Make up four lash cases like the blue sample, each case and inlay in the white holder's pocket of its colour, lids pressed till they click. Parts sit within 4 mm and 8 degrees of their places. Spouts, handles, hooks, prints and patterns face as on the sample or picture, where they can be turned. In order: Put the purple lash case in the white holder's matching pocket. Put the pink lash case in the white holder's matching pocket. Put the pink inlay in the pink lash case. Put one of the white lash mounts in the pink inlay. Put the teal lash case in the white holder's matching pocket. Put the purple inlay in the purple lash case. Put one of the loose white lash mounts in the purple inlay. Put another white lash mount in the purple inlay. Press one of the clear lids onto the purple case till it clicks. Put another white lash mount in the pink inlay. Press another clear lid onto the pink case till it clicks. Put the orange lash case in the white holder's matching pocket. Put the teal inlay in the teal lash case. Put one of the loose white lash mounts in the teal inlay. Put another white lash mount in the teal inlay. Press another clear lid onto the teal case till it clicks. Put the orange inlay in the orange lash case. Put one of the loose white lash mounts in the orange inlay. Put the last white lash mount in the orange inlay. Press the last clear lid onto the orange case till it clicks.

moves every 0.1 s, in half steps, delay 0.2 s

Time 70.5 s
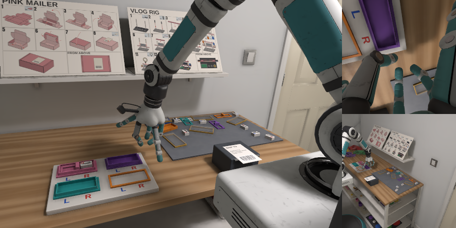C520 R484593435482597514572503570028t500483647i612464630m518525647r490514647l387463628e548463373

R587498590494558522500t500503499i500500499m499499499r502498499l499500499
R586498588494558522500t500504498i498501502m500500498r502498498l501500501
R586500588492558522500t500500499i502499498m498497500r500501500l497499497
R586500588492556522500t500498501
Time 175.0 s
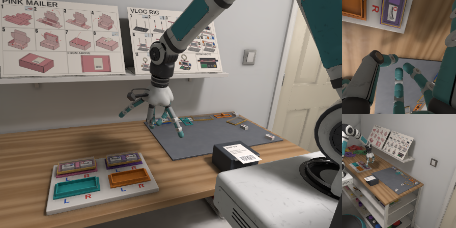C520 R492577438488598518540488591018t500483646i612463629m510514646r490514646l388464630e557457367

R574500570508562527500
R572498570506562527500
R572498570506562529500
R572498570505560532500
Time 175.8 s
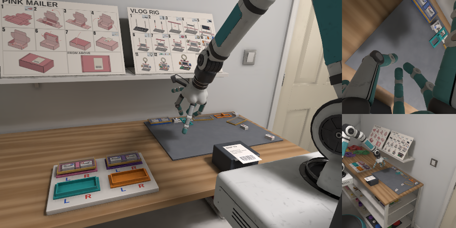C520 R522577469475587542596517522018t500483647i613463629m510514647r489514646l387464629e569455372

R544498542501534524500
R543498538499532525500
R541498536499528523500
R541500536499528523500
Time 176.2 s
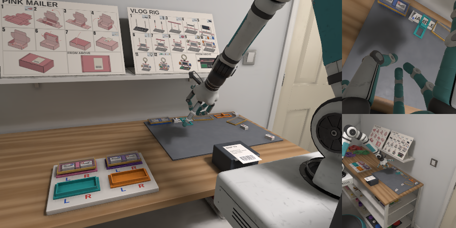C520 R532577480471581551593536495018t500483647i613463629m510514647r489514646l387464629e573457376

R539500537499528525500
R544498544500532531500
R555498554499538535500
R563500562497542542500
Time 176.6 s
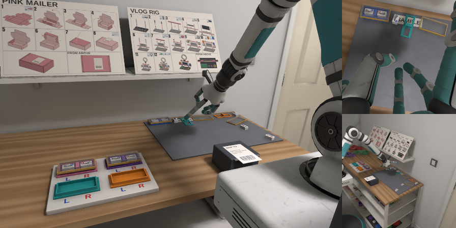C520 R541577488468577556582552476018t500483647i613463629m510514647r489514646l387464629e576458381

R568506567496544548500
R567524565496542548500
R557556555495534542500
R527578547496524529500
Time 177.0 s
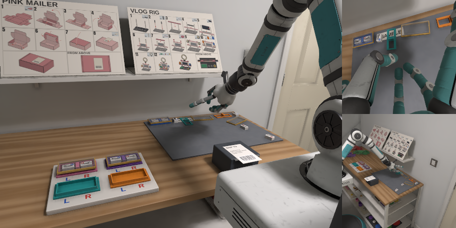C520 R554578502464567565551572453018t500483647i613463629m510514647r489514646l387464629e581463389

R477582544499512515500
R432566545
R403540552
R395516555
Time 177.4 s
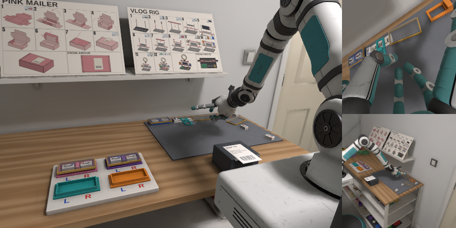C520 R555594513462562568529578445018t500483647i613463629m510514647r489514646l387464629e583475403

R396502557
R409496550
R428496538
R456494524
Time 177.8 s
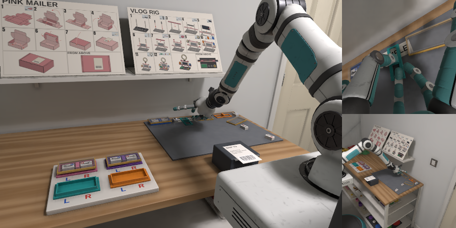C520 R534598526462562568530578445018t500483647i613463629m510514647r489514646l387464629e573486411

R480496511
hold
hold
hold
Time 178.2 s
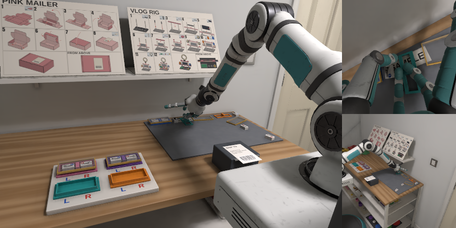C520 R525598531462562568530578445018t500483647i613463629m510514647r489514646l387464629e567491413

R493502514
R485510526
R488520519
R497522505
R502514498
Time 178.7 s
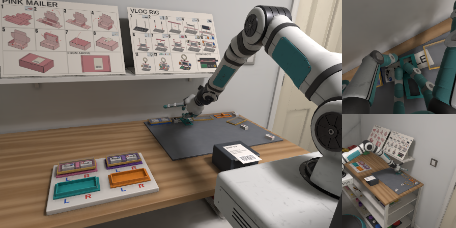C520 R524599534462562568530578445018t500483647i613463629m510514647r489514646l387464629e567494415

R503506495500500498500r501500500
R508506488495500495500
R512504479489500494500m500502500r501502501
R513502475486500493500r501504501
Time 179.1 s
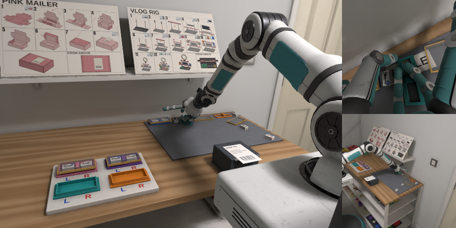C520 R523602534462563568530578445017t500483647i613463629m510512646r489512646l387464629e566497416

R513502477486500493500m499504501
R513502477486500493500m499504501r501505502
R513502477486500493500
R515502474486500493500r501505502
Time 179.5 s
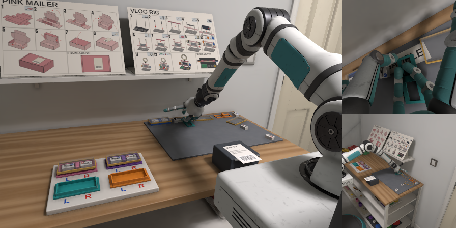C520 R525603530465570562534571439016t500483647i613463629m511512646r490511646l387464629e566494415

R515502474486500491500m499503500
R517500474484500491500r501505501
R518500468481500490500
R521500463477500489500
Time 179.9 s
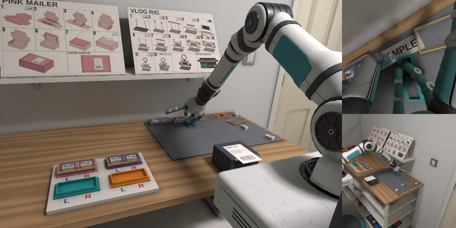C520 R528603526469578555538563432018t500483647i613463629m510514647r490513647l387464629e567491413

R523500462477500487500m499500501
R523498464477502487500m500498500r499499500
R523498462477500487500r499497499
R523500462477500487500
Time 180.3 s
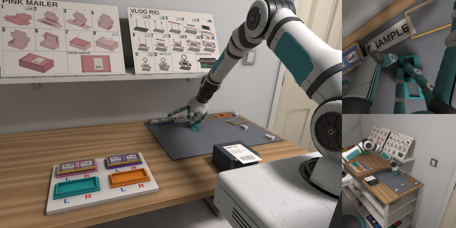C520 R532604518476587542543548424021t500483647i613463629m510516647r491517647l387464629e567489412

R524500458477500487500
R525500456477500487500
R525498456477500487500
R524500458477500487500
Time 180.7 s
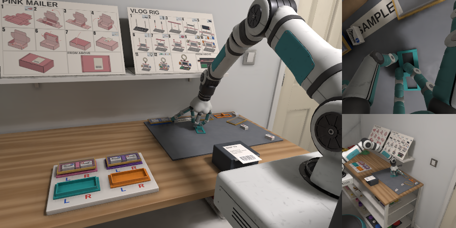C520 R537605510485595527546530417019t500483647i613463629m510514647r490514647l387464629e567488411

R522500460479500488500
R521498463481500490500
R513484477489500494500
R504470491
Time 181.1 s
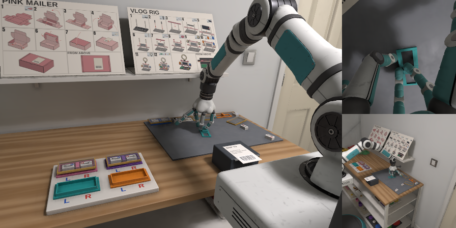C520 R542605500495599511548512413019t500483647i613463629m510514647r490514647l387464629e567487411

R490466492
R479474486
R483484489
R495494495
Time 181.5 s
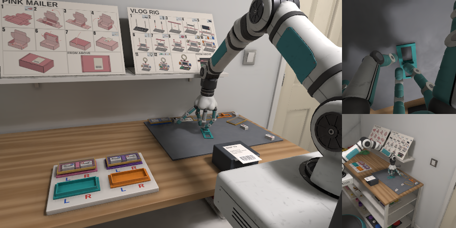C520 R543601497497600506548506413019t500483647i613463629m510514647r490514647l387464629e567485409

hold
hold
R503498497500482500500t500499500m501501500r499501500
R505498497500464498500t500495500m503504500r497504500
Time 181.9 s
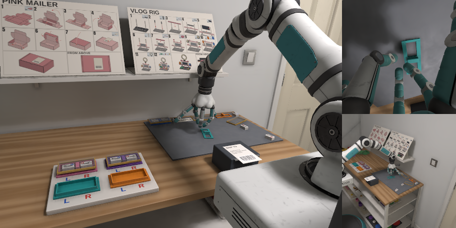C520 R540599495497600505548506413019t500483647i613463629m510514647r490514647l387464629e566484408

R507498496501446496500t500492500m505506500r495507500
R510500498501430496500t500490500m507508500r494509500
R509498496501422496500t500490500m507508500r494508500
R511498496499420496500
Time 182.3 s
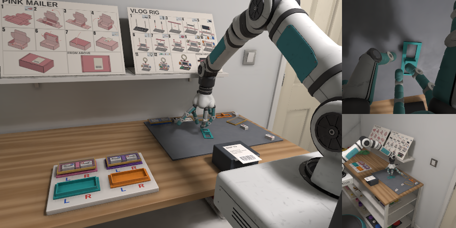C520 R541599495498600505573505431030t500477647i613463629m513518646r487519646l387464629e566483408

R509498496499418496500
R510498498499418496500
R510498498502418498500m500501500
R511498496500418498500
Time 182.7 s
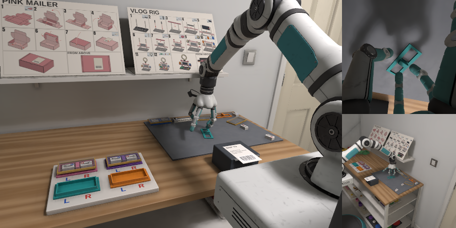C520 R543599494498600503599502485046t500468647i613463629m519525647r482525646l387464629e567483408

R511498496500418498500
R509498496499420496500
R509498496499420496500
R507498496500418498500
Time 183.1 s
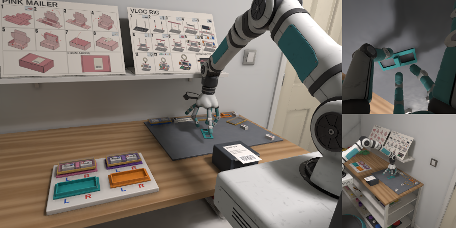C520 R545599494498600502590500544047t500468647i613463629m518526647r482525646l387464629e568483408

R509498496500418498500
R509498496500418498500
R509498496498420498500
R509500496498426500500
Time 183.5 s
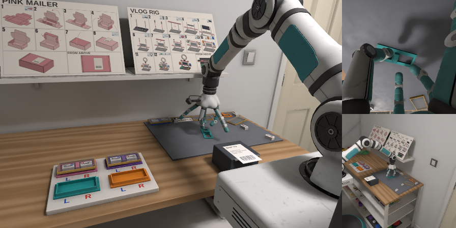C520 R546599493500600501549499587047t500468647i613463629m518526647r482525646l387464629e568483408

R507502496500442500500
R505502497500458500500
R504500499500478500500
R502498500
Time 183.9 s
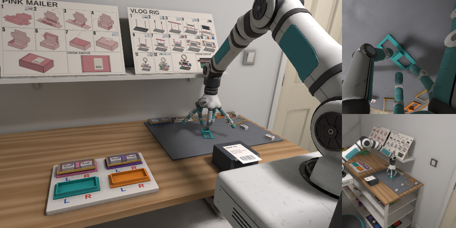C520 R548599493500600500501500600047t500468647i613463629m518526647r482525646l387464629e569483408

hold
R502498498500500500500
hold
R502502498t500503500m499499500r501499500
R503518497t500506500m497496500r503496500
R505532495
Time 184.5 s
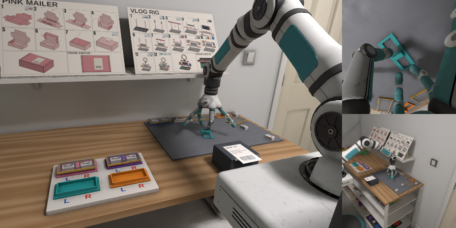C520 R548599493500600500495500600047t500468647i613463629m518526647r482525646l387464629e569483408

R505532495t500506500m497496500r503496500
R503520497t500506500m497496500r503496500
Rt500506500m497496500r503496500
Rt500506500m497496500r503496500
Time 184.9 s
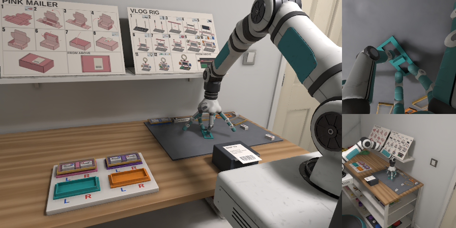C520 R548605492500600500495500600037t500474647i613463629m516522647r484522647l387464629e568485410

Rt500506500m497496500r503496500
Rt500506500m497496500r503496500
Rt500506500m497495500r503496500
Rt500506500m497495500r503496500
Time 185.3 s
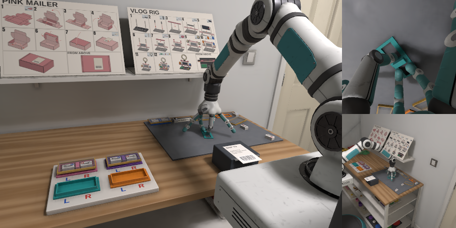C520 R549606492500600500495500600024t500482647i613463629m512518647r488517647l387464629e568486410

Rt500506500m497495500r503496500
Rt500501499r503495499
Rt500504497i499501502m498497498r502497498l501500501
Rt500505496i497501503m498497497l503501503
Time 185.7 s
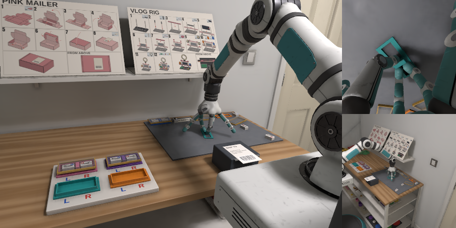C520 R549606492500600500495500600014t500488648i613463629m510513648r490513647l387464629e568486410

Ri495502505l504501504
Rt500505498i494502505l505502505
Ri494502505l506502505
hold
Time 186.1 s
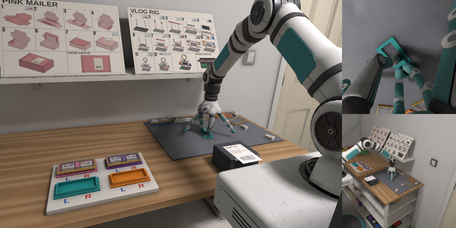C520 R549606492500600500495500600013t500488647i610464631m509513647r491513647l389464631e568486410

R502496500i496501503m499497499l502500501
R502482500i497501502l502501502
R499462496500498500500l503501502
R486446483500492500500
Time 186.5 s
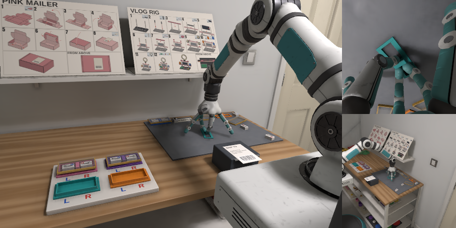C520 R549606492500600500495500600013t500489647i605466636m509513647r491513647l395466636e568486410

R469440468502484500500i499500501m499496498r500497498l500500499
R445454442502472502500l501500500
R424474422500462502500
R414490412500458502500
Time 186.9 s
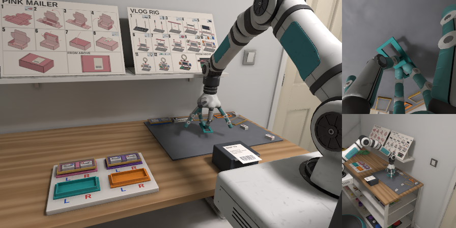C520 R545596489500600501489499599013t500489647i602467638m509513647r491513647l398467638e568479405

R412496413502458502500
R414498412502458502500
R416498414502456502500
R416498414502456502500
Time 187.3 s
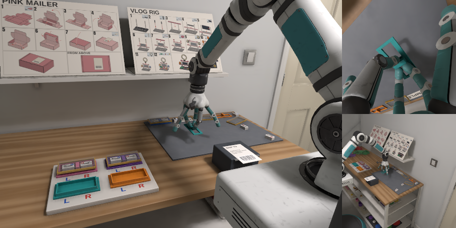C520 R527593472498600502461498592013t500489647i602467638m509513647r491513646l399467638e561471394

R416498414502458502500
R415498412502458502500
R415498412502458502500
R415498412502456502500
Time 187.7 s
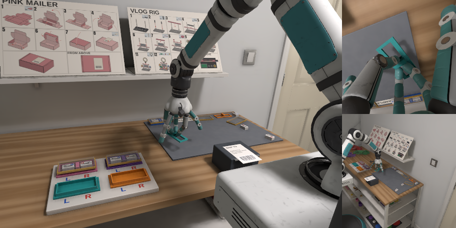C520 R508593453497600504433495574013t500489647i602467638m509513647r491513646l399467638e555467385

R414498414502456502500
R414498414502458502500
R416498414502458502500
R416498414504458499500
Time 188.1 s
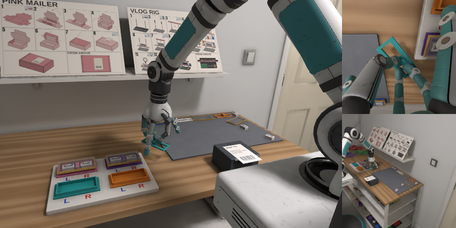C520 R489593435496600505413494549013t500488647i602467638m509513647r491513646l399467638e548465376

R416498414504456499500
R414498412504456501500i501500499m500496499r499497500
R415498412504458501500
R416498414504458501500
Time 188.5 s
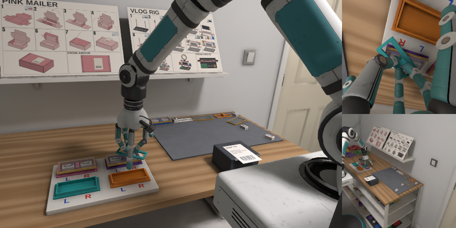C520 R470593416495600507402494519013t500488647i602467638m509513647r491513646l399467638e540466369

R416498414504458499500t500505497i499500500r500497499
R419500417504460499500
R426506422502462500500
R447514442502472502500
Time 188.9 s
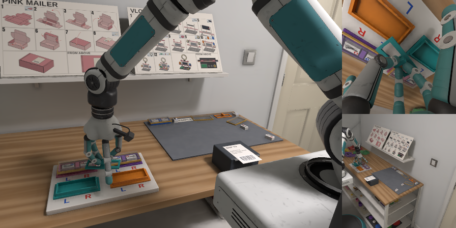C520 R451593398493599508401494487013t500489647i602467638m509513647r490513647l399467638e531470361

R468520464502482502500
R486514485
hold
hold
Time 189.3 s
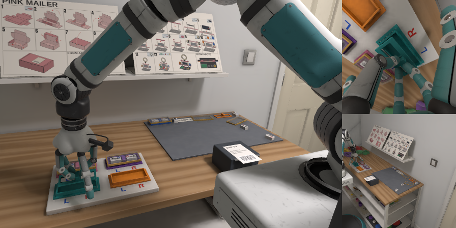C520 R439597385492599509406495466013t500489647i601467638m509513647r490513647l399467638e524475357

hold
hold
R504504499
R506510499498504500500
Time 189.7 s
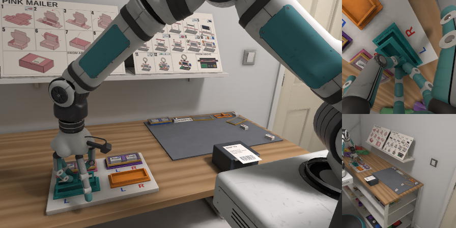C520 R438597385492599509406495465013t500489647i601467638m509513647r490513647l399467638e523475357

R504512499
R502508500
R506504501
R511500502
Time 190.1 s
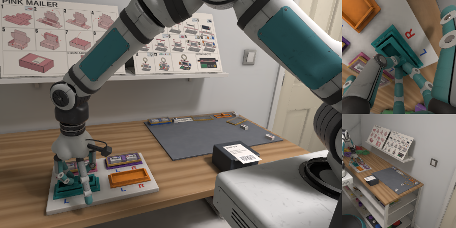C520 R438600385492599508406495467013t500489647i601467638m509513647r490513647l399467638e523476357

R508500500503500495500
R502500500504500491500
R503502493
R504500491
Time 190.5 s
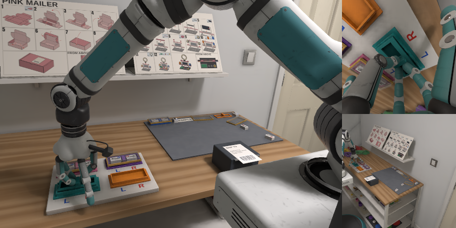C520 R439600385494599509406497467013t500489647i601467638m509513647r490513647l399467638e522476357

R505502495493500497500
R502506500487500495500
R501508504486500493500
R499506504489500494500
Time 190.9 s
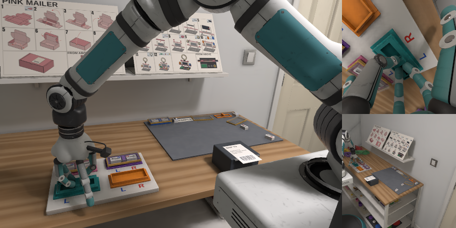C520 R439601384497600506406499467013t500489647i601467638m509513647r490513647l399467638e521478357

R500502502t500504498m500496498
hold
hold
hold
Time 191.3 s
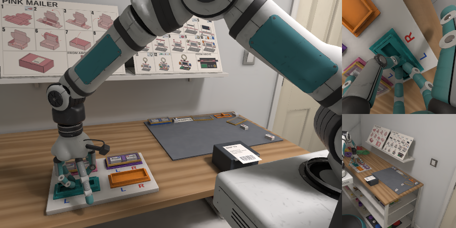C520 R439602385500600501406500467013t500488647i601467638m509512647r490513647l398466637e519481360

R504502499t500502499m500498499r500498499
Rt500501500m499500500r499500500l499500500
R502502500t500499500m500501500l501500500
R502502502m501501500r499501500l501500500
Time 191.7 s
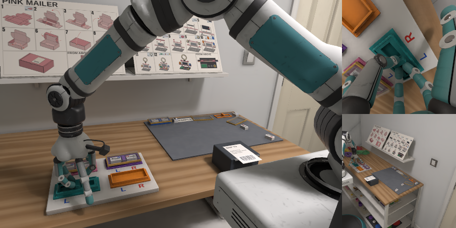C520 R439602385500600501406500467013t500488647i601467638m509512647r491513647l398466637e519481359

Rt500499499r499501500
Rt500499500m502501500r499502500
Rt500495500i501500500m503504500r497504500
Rt500492500i506498496m504504500r497504500l494499497
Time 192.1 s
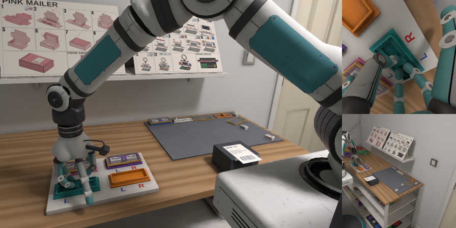C520 R439602385500600501406500467016t500487647i601467638m509514647r490514647l398466637e519481359

Ri508498494m502503500
Ri508498493m501501500r500501500l494499496
R502490500t500498500i506498495m501501500r500501500l494499495
R504474499t500495500i504499496m502504500r498503500
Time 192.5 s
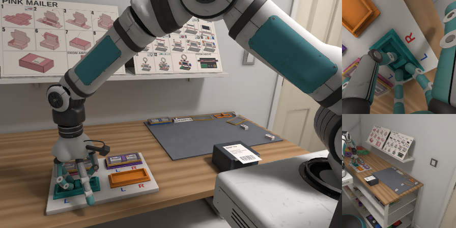C520 R439603385500600501406500467027t500479647i607465634m513517647r487518647l392465633e519481360

R514458507498506500500t500492500i503499498m504506500r496506500l495499496
R536452525500520500500t500490500m506508500r494508500l499499499
R563460548500532500500t500490500m507509500r494508500
R586476567500544500500
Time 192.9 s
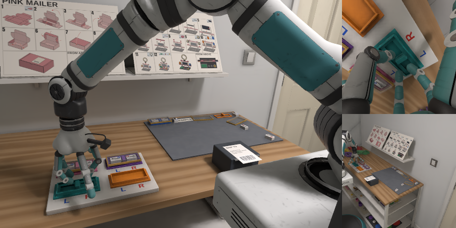C520 R441597386500600500405500470037t500473647i613463629m515521647r485522647l387464629e521479360

R598490577500552500500r497503500
R603496580500554500500
R603498580500554500500
R603498580500554498500
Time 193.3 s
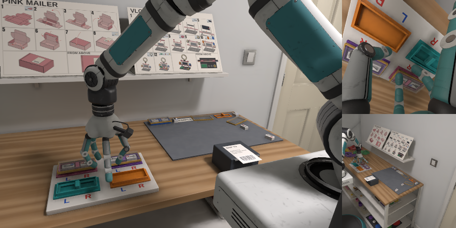C520 R459593401500600500400500504054t500465647i613463629m521529647r480528647l387463629e532470364

R603498580502554498500
R601498580502554500500
R603498580502554500500
R603498580500554498500
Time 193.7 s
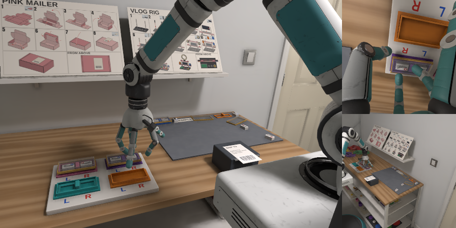C520 R481593419500600500410500543055t500465647i613463629m521529647r479528647l387463629e542465370

R603498580500554498500
R601498580502554500500
R603498580502554500500
R603498580502554500500
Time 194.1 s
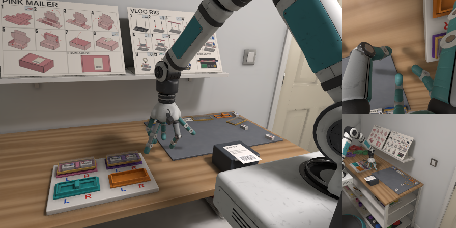C520 R503593436500600499434500576055t500465647i613463629m521529647r479528647l387463629e552464377

R603498580500554498500
R601498580500554498500
R601498580502554500500
R603498580502554500500
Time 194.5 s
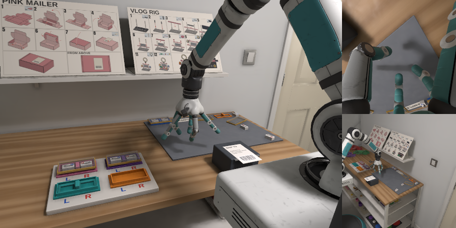C520 R524593454500600499470501595055t500465647i613463629m521529647r479528647l387463629e560464384

R603498580502554500500
R603498580502554498500
R603498580500554498500
R601498580500554500500
